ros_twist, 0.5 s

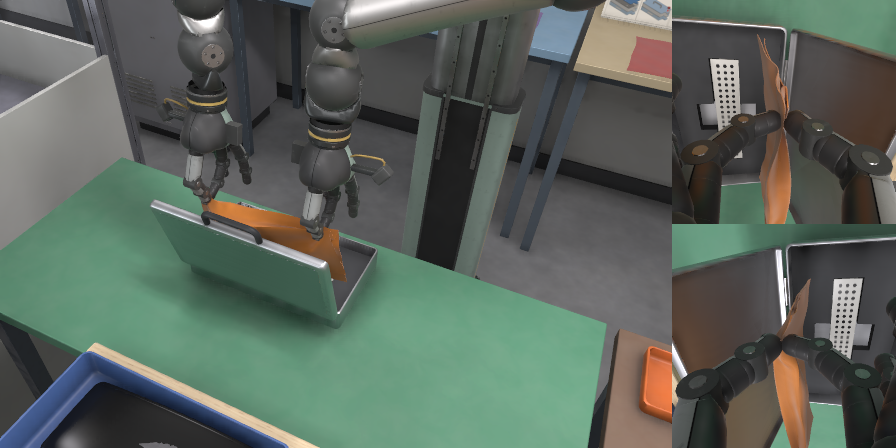R 580 -264 196, 18 1 -98, -98 -1 -18, 0, tips 0 -10 144, 23 78 145, 0 6 144, -23 78 145. L 574 -66 195, 17 1 -99, 99 2 17, 0, tips 0 9 143, 23 -78 145, 0 -9 144, -23 -89 140. Base. Camera 1161 226 799, -68 -30 -67, -43 90 3

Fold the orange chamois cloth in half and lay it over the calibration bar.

right_twist: {linear: {x: 0.000, y: -0.003, z: -0.001}, angular: {x: 0.00, y: 0.00, z: 0.00}}
right_gripper: {position: 0.000}
right_thumb: {thumb_x: 0.000, thumb_y: 0.000, thumb_z: 0.000}
right_index: {index_x: 0.000, index_y: 0.000, index_z: 0.000}
right_middle: {middle_x: 0.000, middle_y: 0.000, middle_z: 0.000}
right_ring: {ring_x: 0.000, ring_y: 0.000, ring_z: 0.000}
left_twist: {linear: {x: 0.000, y: -0.004, z: -0.002}, angular: {x: 0.00, y: 0.00, z: 0.00}}
left_gripper: {position: 0.000}
left_thumb: {thumb_x: 0.000, thumb_y: 0.000, thumb_z: 0.000}
left_index: {index_x: 0.000, index_y: 0.000, index_z: 0.000}
left_middle: {middle_x: 0.000, middle_y: 0.000, middle_z: 0.000}
left_ring: {ring_x: 0.000, ring_y: 0.000, ring_z: 0.000}
cmd_vel: {linear: {x: 0.000, y: 0.000}, angular: {z: 0.000}}
